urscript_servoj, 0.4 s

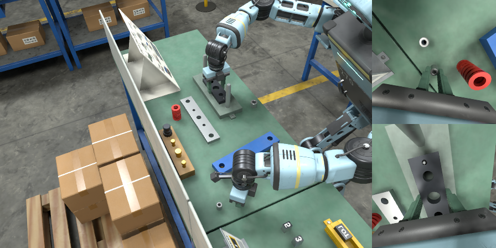R joints 131 34 -113 78 -77 76 -61, 605 -244 890, 1 0 -100, -98 -20 -1, 56. L joints 121 30 -100 50 97 -84 -14, 672 316 882, 1 0 -100, -55 -83 -1, 18. Torso joints 382. Base. Camera 878 765 1811, -8 -67 -74, -98 19 -7
servoj([2.2902, 0.5942, -1.9779, 1.3645, -1.3368, 1.3313, -1.0688]) # right
rq_move(126) # right
servoj([2.1090, 0.5180, -1.7502, 0.8730, 1.6926, -1.4625, -0.2421]) # left
rq_move(212) # left
set_torso([0.382])
set_base([0.000, 0.000, 0.0000])

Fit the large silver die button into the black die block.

servoj([2.2874, 0.5958, -1.9777, 1.3662, -1.3387, 1.3295, -1.0681]) # right
rq_move(93) # right
servoj([2.1081, 0.5171, -1.7505, 0.8716, 1.6925, -1.4626, -0.2427]) # left
rq_move(255) # left
set_base([0.000, 0.000, 0.0001])
